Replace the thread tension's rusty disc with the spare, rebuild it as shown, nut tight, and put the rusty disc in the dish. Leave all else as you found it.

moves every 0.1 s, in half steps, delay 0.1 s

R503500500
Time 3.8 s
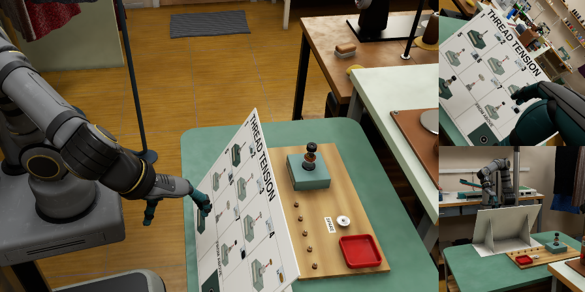C542 R476649371500600500597500525080t513490603i520589604m505590605e395591415

hold
Ri501500500
Rm501500500
Ri502500500m502500500
R500500500
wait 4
B500502498
B499506494
B499511488
B498518482
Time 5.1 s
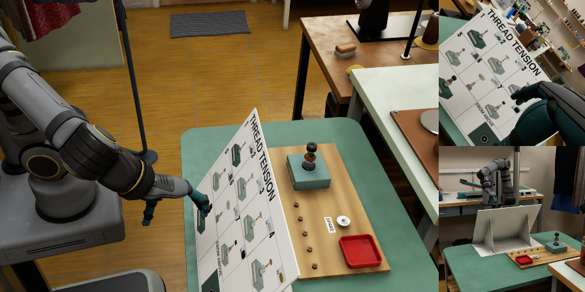C542 R475649371500600500597500524080t513490603i520589604m505590605e395591416

B498524476
B497530471
B497535465
B496541459
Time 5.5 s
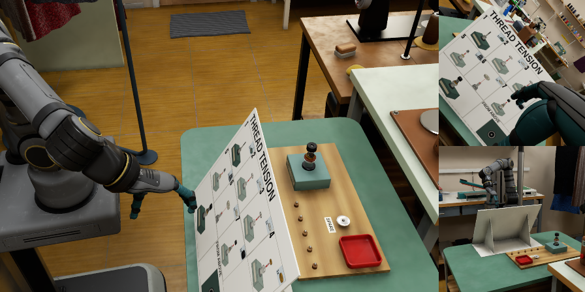C542 R469649375500600500598500518080t513490603i520589604m505590605e392591425

B496546454
B496550449
B496555445
B496559441
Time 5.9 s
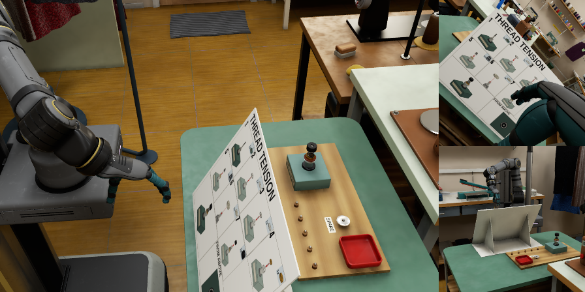C542 R456649383500600500600500504080t513490603i520589604m505590605e387591442

B496563437
B496566433
B496569431
B496571429
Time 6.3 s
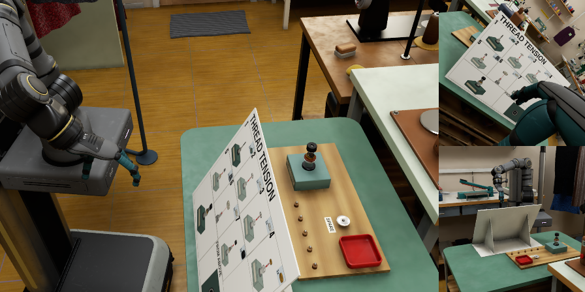C542 R441649397500600500599500486080t513490603i520589604m505590605e384591468

B496573427
B496574425
B496575424
B496575424
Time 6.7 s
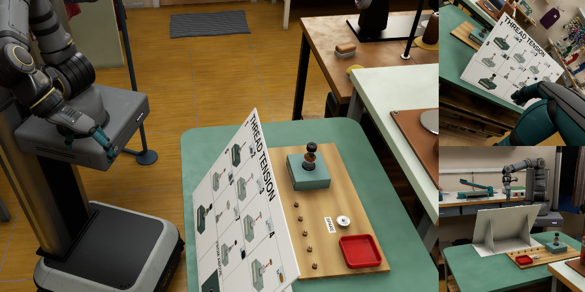C542 R427649416500600500594500465080t513490603i520589604m505590605e386591498

B496575424
B496575425
B496574426
B496573427
